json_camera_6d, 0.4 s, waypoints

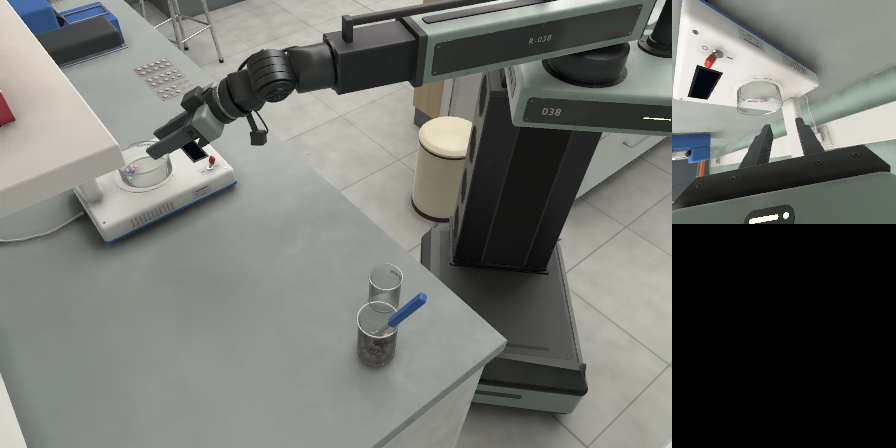R -318 -146 981, -84 36 42, -4 72 -69, 40. Camera 767, -1 -69 -72
{"arm": {"position": [-0.318, -0.146, 0.981], "rotation": [0.548, 0.592, 0.591, -0.037, 0.723, -0.690], "gripper": 0.040}}

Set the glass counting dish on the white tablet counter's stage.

{"arm": {"position": [-0.319, -0.180, 0.946], "rotation": [0.544, 0.594, 0.593, -0.037, 0.723, -0.690], "gripper": 0.040}}
